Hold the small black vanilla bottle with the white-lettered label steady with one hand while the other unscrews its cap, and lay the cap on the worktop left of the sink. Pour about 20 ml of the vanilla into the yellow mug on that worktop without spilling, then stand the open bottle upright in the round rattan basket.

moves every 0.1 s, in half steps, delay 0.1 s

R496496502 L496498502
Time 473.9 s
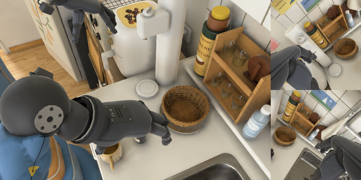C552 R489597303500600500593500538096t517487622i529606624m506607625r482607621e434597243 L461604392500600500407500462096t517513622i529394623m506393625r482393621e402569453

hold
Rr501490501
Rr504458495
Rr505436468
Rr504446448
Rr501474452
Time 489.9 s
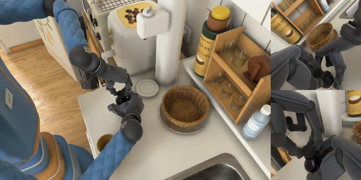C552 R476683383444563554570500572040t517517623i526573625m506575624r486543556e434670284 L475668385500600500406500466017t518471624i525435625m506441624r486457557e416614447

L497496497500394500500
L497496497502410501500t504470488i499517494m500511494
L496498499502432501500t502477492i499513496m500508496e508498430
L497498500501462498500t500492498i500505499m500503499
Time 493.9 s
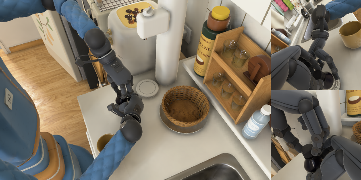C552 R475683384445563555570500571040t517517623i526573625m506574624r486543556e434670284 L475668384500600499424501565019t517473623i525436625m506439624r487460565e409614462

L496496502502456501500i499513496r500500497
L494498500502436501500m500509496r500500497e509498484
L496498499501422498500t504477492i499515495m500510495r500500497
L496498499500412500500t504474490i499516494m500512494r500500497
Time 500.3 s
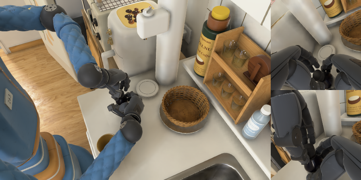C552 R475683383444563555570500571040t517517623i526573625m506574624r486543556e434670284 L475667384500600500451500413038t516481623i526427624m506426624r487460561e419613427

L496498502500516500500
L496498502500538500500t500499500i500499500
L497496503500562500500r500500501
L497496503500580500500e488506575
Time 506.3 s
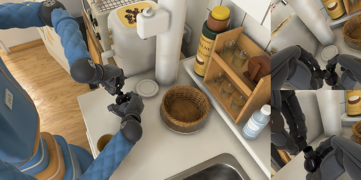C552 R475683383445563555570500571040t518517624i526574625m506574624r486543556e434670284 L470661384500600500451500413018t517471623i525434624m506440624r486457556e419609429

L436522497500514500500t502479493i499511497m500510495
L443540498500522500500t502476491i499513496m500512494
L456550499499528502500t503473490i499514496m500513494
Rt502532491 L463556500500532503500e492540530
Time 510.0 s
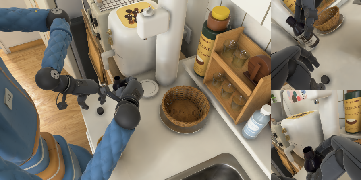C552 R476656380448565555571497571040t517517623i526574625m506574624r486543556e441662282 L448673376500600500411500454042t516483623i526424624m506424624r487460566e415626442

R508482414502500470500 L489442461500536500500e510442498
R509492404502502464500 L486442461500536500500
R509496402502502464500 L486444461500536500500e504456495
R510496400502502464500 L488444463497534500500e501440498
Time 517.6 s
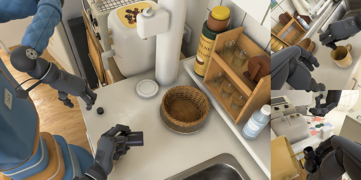C552 R480667335565552555497429571040t517517624i526573625m506574625r486543556e383678266 L444650359500600500400500505042t516483623i526424624m506424624r487460566e417601439

R503500500502500531500
R503498500502500531500
R502498501501500530500
R499498502501500530500
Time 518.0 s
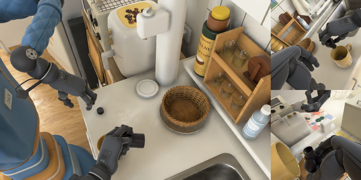C552 R481668335550567556516430570040t517517624i526573625m506574625r486543556e390674259 L444650359500600500400500505042t516483623i526424624m506424624r487460566e417601439

R500496500502500531500
R503494500501500530500
R503496500502500523500
R502496501501500514500
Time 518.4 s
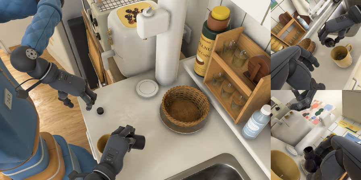C552 R481669335536575556529434569040t517517624i526573625m506574625r486543556e395671256 L444650359500600500400500505042t516483623i526424624m506424624r487460566e417601439

R499496502499500507500
hold
R497496500500500500500
hold
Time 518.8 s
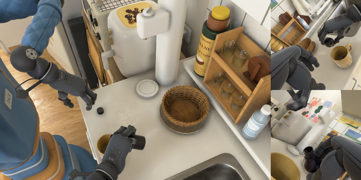C552 R482669335532576556533436569040t517517624i526573625m506574625r486543556e397669255 L444650359500600500400500505042t516483623i526424624m506424624r487460566e417601439

hold
hold
hold
R499496502500500503500
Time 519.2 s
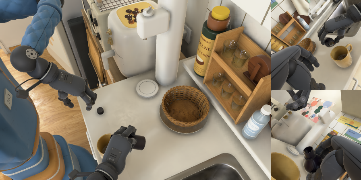C552 R482669335532576556533436569040t517517624i526573625m506574625r486543556e397669255 L444650359500600500400500505042t516483623i526424624m506424624r487460566e417601439

R499494502501500508500
R502492501501500517500
R503490500502500523500
R503482500502500528500
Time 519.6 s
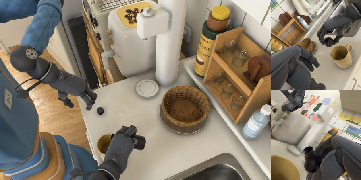C552 R482668335524579557539438569040t517517624i526573625m506574625r486543556e400668254 L444650359500600500400500505042t516483623i526424624m506424624r487460566e417601439

R504474501501500533500
R506466502502500534500
R509460502502500534500
R515462508502504534500
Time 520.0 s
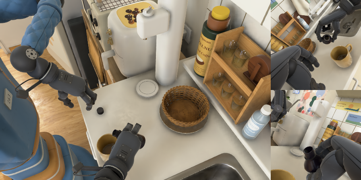C552 R483663335504581558553449568040t516517624i526573625m506574625r486543556e408663251 L444650359500600500400500505042t516483623i526424624m506424624r487460566e417601439

R522466517505506534500
R532476528506510532500
R542482534506514529500
R546484538506516529500
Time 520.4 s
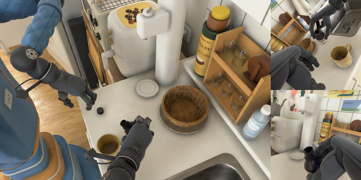C552 R489657340487578561568462563040t516517624i526573625m506574625r486543556e420657252 L444650359500600500400500505042t516483623i526424624m506424624r487460566e417601439

R547486541508516531500
R548486542508516531500
R548488542508516528500
R548488539508518528500
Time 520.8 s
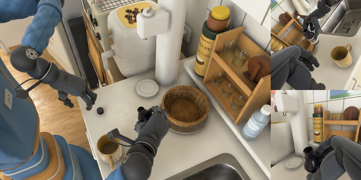C552 R500655349476570567582477553040t516517624i526573625m506574625r486543556e432656260 L444650359500600500400500505042t516483623i526424624m506424624r487460566e417601439

R547488541506518529500
R550490543506518527500
R553496546504520522500
R556504549502524515500
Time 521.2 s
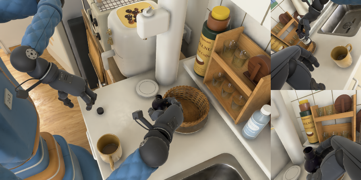C552 R511653358471561574591494540040t516517624i526573625m506574625r486543556e441655271 L444650359500600500400500505042t516483623i526424624m506424624r487460566e417601439

R559512554501526508500
R564520561497530503500
R567524564496532499500
R561522558494528498500
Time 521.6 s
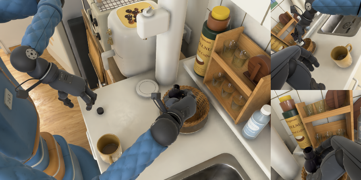C552 R526657371482560578598501521040t516517624i526573625m506574625r486543556e448655284 L444650359500600500400500505042t516483623i526424624m506424624r487460566e417601439

R552518550495524496500
R536512534497520497500
R521508521498512499500
R508502509498506499500
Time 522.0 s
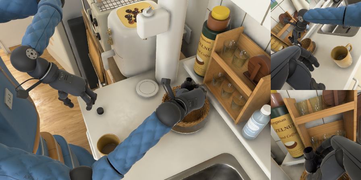C552 R537661380495562578600501505040t516517624i526573625m506574625r486543556e452654297 L444650359500600500400500505042t516483623i526424624m506424624r487460566e417601439

hold
R497496500
hold
hold
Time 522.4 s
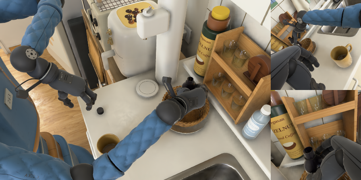C552 R538662381497562578600500504040t516517624i526573625m506574625r486543556e452654299 L444650359500600500400500505042t516483623i526424624m506424624r487460566e417601439

hold
R497506500
R497520500
R496540502
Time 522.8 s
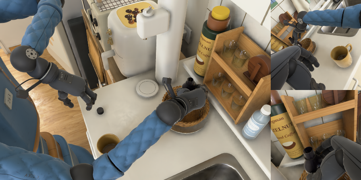C552 R538664381497562578600500504040t516517624i526573625m506574625r486543556e452654299 L444650359500600500400500505042t516483623i526424624m506424624r487460566e417601439

R496552502
R496556502
R497548500498500499500
R497536500
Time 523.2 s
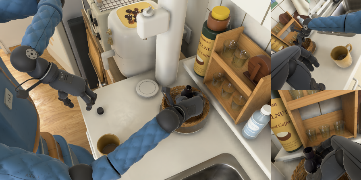C552 R538675381497562578600500504040t516517624i526573625m506574625r486543556e450657300 L444650359500600500400500505042t516483623i526424624m506424624r487460566e417601439

R497520500
R496510502t505535490
R496506502t504527494i499486497m500486496
Rt501509499i500495499m500495499
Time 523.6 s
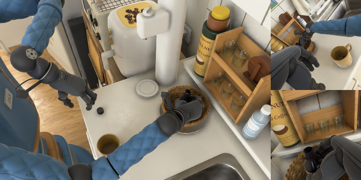C552 R538680381497563578600500504040t517517624i526573625m506574625r486543556e449659301 L444650359500600500400500505042t516483623i526424624m506424624r487460566e417601439

Rt499500500i500501500m500501500
Rt499499500
Rt499499500i500502500m500502500
Rt499498500i500502500m500502500
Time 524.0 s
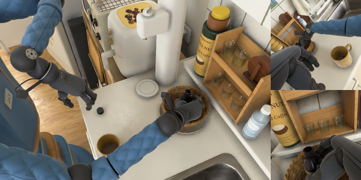C552 R538681381497563578600500504044t517515624i526575625m506576625r486543556e449659301 L444650359500600500400500505042t516483623i526424624m506424624r487460566e417601439

Rt499495500i501505500m500506500r500499502
Rt500493500i501508500m500509500r500499505
R497496500t501496500m500506500r500499506
Rr500499505
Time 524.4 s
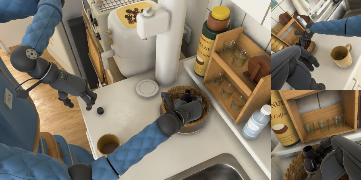C552 R538681381497563578600500504056t516510624i527581625m506583625r487542559e449659301 L444650359500600500400500505042t516483623i526424624m506424624r487460566e417601439

Ri500501500r500499505
Rt500501500r500499504
Rr500499504
hold
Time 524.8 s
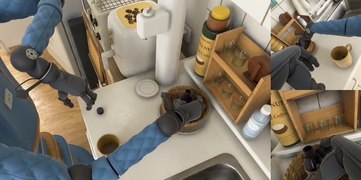C552 R538681381497563578600500504058t517509624i527584625m506584625r487541565e449659301 L444650359500600500400500505042t516483623i526424624m506424624r487460566e417601439

hold
R497490497t500495500i501505500m500505500
R497484492
R498476485
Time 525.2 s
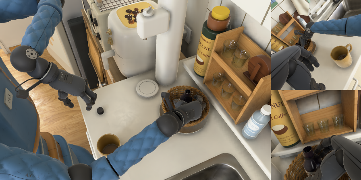C552 R538680380497563578600500504061t517508624i527586625m506586625r487540567e449659301 L444650359500600500400500505042t516483623i526424624m506424624r487460566e417601439

R497468479i500502500
R498454472
R498442466
R499432459
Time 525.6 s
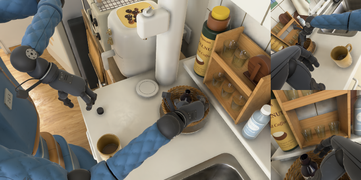C552 R538673375497563578600500504067t517505624i527589625m506589625r487540567e449658297 L444650359500600500400500505042t516483623i526424624m506424624r487460566e417601439

R498424453
R498418451
R500416452e515466465
R498426456e515466471
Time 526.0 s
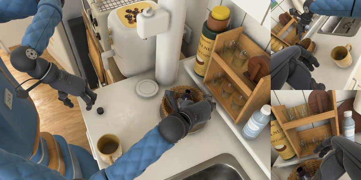C552 R539656364497563578600500504067t517505624i527589625m506589625r487540567e451653289 L444650359500600500400500505042t516483623i526424624m506424624r487460566e417601439

R498436463
R497452476
R498470485
R497486495
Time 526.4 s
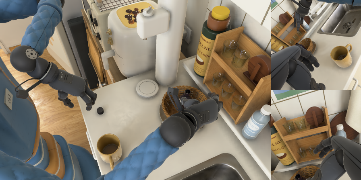C552 R539645357497563578600500504067t517505624i527589625m506589625r487540567e453647283 L444650359500600500400500505042t516483623i526424624m506424624r487460566e417601439

hold
hold
hold
hold
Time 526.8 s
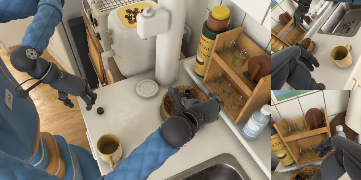C552 R539644357497563578600500504067t517505624i527589625m506589625r487540567e453646283 L444650359500600500400500505042t516483623i526424624m506424624r487460566e417601439

hold
hold
hold
hold
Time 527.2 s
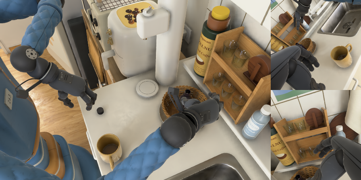C552 R539644357497563578600500504067t517505624i527589625m506589625r487540567e453646283 L444650359500600500400500505042t516483623i526424624m506424624r487460566e417601439

R497496500
hold
hold
hold
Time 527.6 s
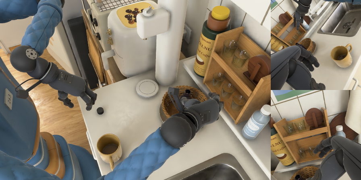C552 R539644356497563578600500504067t517505624i527589625m506589625r487540567e453646283 L444650359500600500400500505042t516483623i526424624m506424624r487460566e417601439

hold
hold
hold
hold
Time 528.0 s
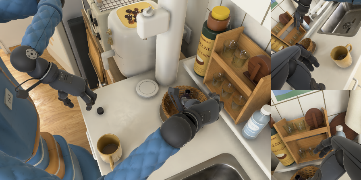C552 R539644356497563578600500504067t517505624i527589625m506589625r487540567e453646283 L444650359500600500400500505042t516483623i526424624m506424624r487460566e417601439

done
